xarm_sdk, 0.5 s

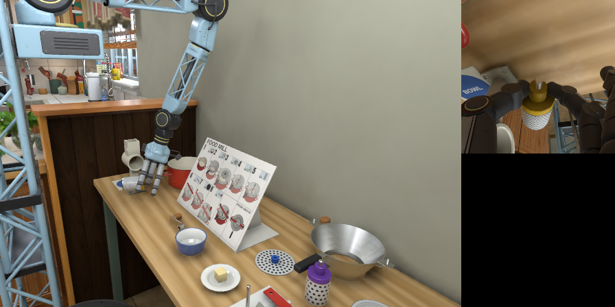R 347 114 81, -31 11 -94, -37 -93 1, 20, tips 0 -23 175, 30 97 176, 0 21 177, -30 96 176. Camera -10 -1066 592, 52 80 -30, 84 -54 3
arm.set_servo_cartesian([347.3, 114.2, 80.6, 179.6, 19.3, -21.6])
arm.set_gripper_position(114)
arm.move_thumb(0.0, -23.0, 175.3)
arm.move_index(30.3, 97.1, 175.6)
arm.move_middle(0.0, 20.7, 177.4)
arm.move_ring(-30.3, 96.1, 175.7)

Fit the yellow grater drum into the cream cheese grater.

arm.set_servo_cartesian([316.5, 85.9, 119.3, 179.8, 19.4, -35.7])
arm.set_gripper_position(33)
arm.move_thumb(0.0, 5.4, 161.6)
arm.move_index(30.3, 95.3, 175.5)
arm.move_middle(0.0, -21.3, 154.5)
arm.move_ring(-30.3, 94.7, 176.5)
